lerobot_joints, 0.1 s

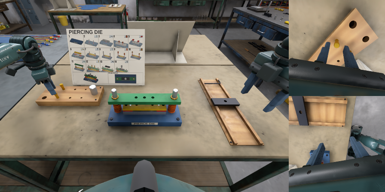R joints 104 72 -88 114 -79 103 -62, 388 -331 211, 0 0 -100, -96 -26 0, 68. L joints 84 46 -83 53 -95 89 -54, 578 426 85, 0 0 -100, 87 49 0, 36. Torso joints 365. Base. Head 0 43. Camera 112 0 479, 73 0 -68, 0 -100 0
{"right_j1.pos": 104.1, "right_j2.pos": 71.6, "right_j3.pos": -87.6, "right_j4.pos": 113.7, "right_j5.pos": -79.3, "right_j6.pos": 102.7, "right_j7.pos": -62.0, "right_grip.pos": 62, "left_j1.pos": 83.9, "left_j2.pos": 46.3, "left_j3.pos": -83.2, "left_j4.pos": 52.7, "left_j5.pos": -94.7, "left_j6.pos": 89.3, "left_j7.pos": -54.4, "left_grip.pos": 33, "t1.pos": 365.4, "forward.pos": 0.0, "left.pos": 0.0, "turn_left.pos": 0.0, "pan.pos": 0.0, "tilt.pos": 43.1}

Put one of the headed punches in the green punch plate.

{"right_j1.pos": 104.2, "right_j2.pos": 71.7, "right_j3.pos": -87.6, "right_j4.pos": 113.7, "right_j5.pos": -79.3, "right_j6.pos": 102.7, "right_j7.pos": -62.0, "right_grip.pos": 62, "left_j1.pos": 82.4, "left_j2.pos": 46.1, "left_j3.pos": -83.3, "left_j4.pos": 52.4, "left_j5.pos": -94.8, "left_j6.pos": 87.6, "left_j7.pos": -54.7, "left_grip.pos": 33, "t1.pos": 365.5, "forward.pos": 0.0, "left.pos": 0.0, "turn_left.pos": 0.0, "pan.pos": 0.0, "tilt.pos": 43.1}
